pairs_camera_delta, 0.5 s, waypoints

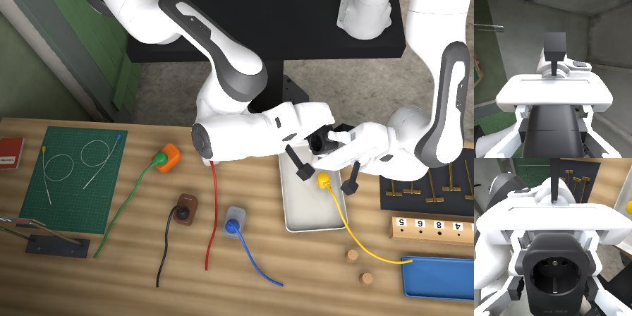R 176 -65 884, 87 -12 48, -42 34 84, 70. L 190 -35 882, -91 -20 -37, 42 -34 -84, 49. Camera 1083, -9 -39 -92

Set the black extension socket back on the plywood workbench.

R: position x=+0 y=+0 z=-1 rotation rx=+0.0 ry=+0.0 rz=+0.1 grip=-30 | L: position x=+0 y=+0 z=+0 grip=-10
